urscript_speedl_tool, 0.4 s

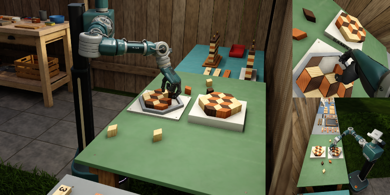R 120 572 1325, -22 97 12, 86 25 -44, 44, tips 15 18 124, 23 77 126, 7 76 125, -10 41 66, -21 39 60. Base. Camera 650, 1 41 91, 100 -1 0

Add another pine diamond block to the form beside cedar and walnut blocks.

speedl(in_tool([-0.038, -0.010, -0.002, -0.05, -0.02, -0.04]), a=5)
rq_move(137)
set_thumb([0.000, 0.000, 0.000])
set_index([0.000, 0.000, 0.000])
set_middle([0.000, 0.000, 0.000])
set_ring([0.000, 0.000, 0.000])
set_little([0.000, 0.000, 0.000])
set_base([0.000, 0.000, 0.000])
